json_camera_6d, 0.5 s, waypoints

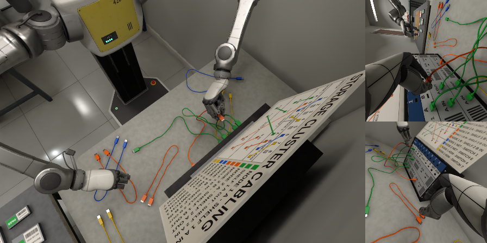R -230 213 723, 26 33 91, 96 -5 -26, 14, tips 15 29 134, 17 72 136, 7 47 80, -11 44 71. L 150 -24 773, 41 81 41, 82 -53 23, 3, tips 16 -37 134, 17 -64 136, 7 -49 68, -11 -47 60. Base. Camera 941, -1 -38 -93
{"right": {"position": [-0.230, 0.213, 0.723], "rotation": [0.035, -0.943, 0.330, 0.965, -0.055, -0.258], "gripper": 0.014, "thumb": [0.015, 0.029, 0.134], "index": [0.017, 0.072, 0.136], "middle": [0.007, 0.047, 0.080], "ring": [-0.011, 0.044, 0.071]}, "left": {"position": [0.150, -0.024, 0.773], "rotation": [-0.401, -0.245, 0.883, 0.819, -0.528, 0.225], "gripper": 0.003, "thumb": [0.016, -0.037, 0.134], "index": [0.017, -0.064, 0.136], "middle": [0.007, -0.049, 0.068], "ring": [-0.011, -0.047, 0.060]}, "base": [0.000, 0.000, 0.000]}

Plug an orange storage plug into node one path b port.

{"right": {"position": [-0.230, 0.214, 0.723], "rotation": [0.034, -0.943, 0.330, 0.965, -0.055, -0.258], "gripper": 0.014, "thumb": [0.015, 0.029, 0.134], "index": [0.017, 0.071, 0.136], "middle": [0.007, 0.046, 0.079], "ring": [-0.011, 0.044, 0.071]}, "left": {"position": [0.179, 0.012, 0.771], "rotation": [-0.437, -0.206, 0.875, 0.771, -0.587, 0.247], "gripper": 0.000, "thumb": [0.021, -0.066, 0.121], "index": [0.023, -0.034, 0.122], "middle": [0.007, -0.049, 0.068], "ring": [-0.011, -0.047, 0.060]}, "base": [0.000, 0.000, 0.000]}
